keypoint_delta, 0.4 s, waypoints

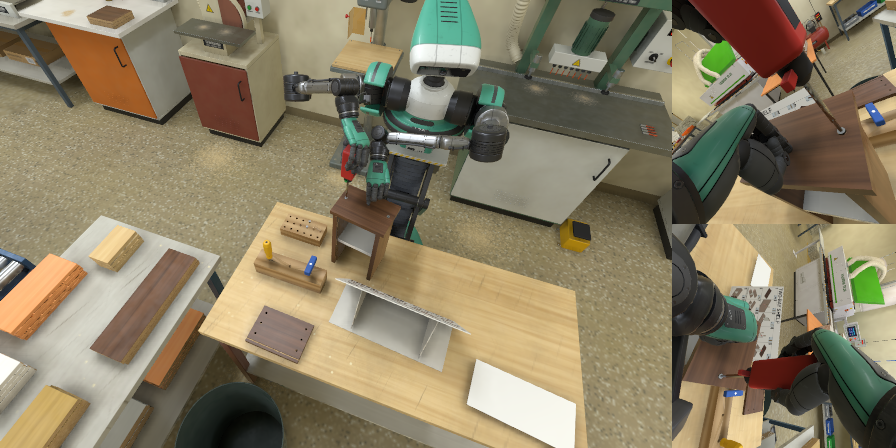R 65 724 778, -29 91 -28, 68 -1 -74, 37, tips 12 21 124, 22 71 125, 3 75 125, -13 62 121, -27 66 109. L 139 874 761, -5 95 -32, 8 33 94, 0, tips 21 -44 80, 17 -51 125, 6 -44 75, -10 -40 66, -22 -39 60. Base. Camera 1209, 2 80 60, 100 -3 0

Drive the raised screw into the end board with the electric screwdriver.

R497507492507499496485500516t517554470i497470489m501475490r500500500l500500500 L498520490504501506504502505t501500500i498489502m500500500r500500500l500500500 B500500500
